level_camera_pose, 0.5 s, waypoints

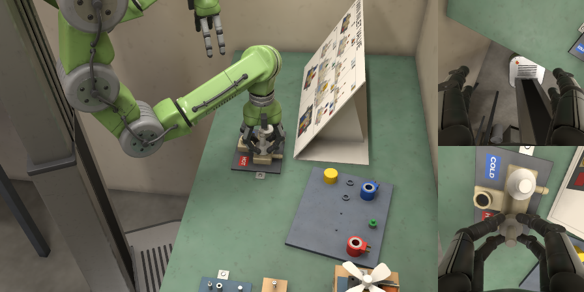R 39 850 887, -1 100 1, 100 1 4, 15, tips 19 -16 145, 18 15 145, -18 15 145, -18 -14 145. L -90 718 1208, 0 100 0, 25 0 -97, 126, tips 18 74 147, 18 -74 147, -18 -74 147, -18 74 147. Base. Camera 908, -6 69 72, 100 9 0
R510713472499600501600501504015t500500500i500500500m500500500r500500500 L477680552500600500525500403126t500500500i500500500m500500500r500500500 B500500500

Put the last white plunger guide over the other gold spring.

R510713472499600500600501504017t500499500i500501500m500501500r500499500 L478680552500600500525500403126
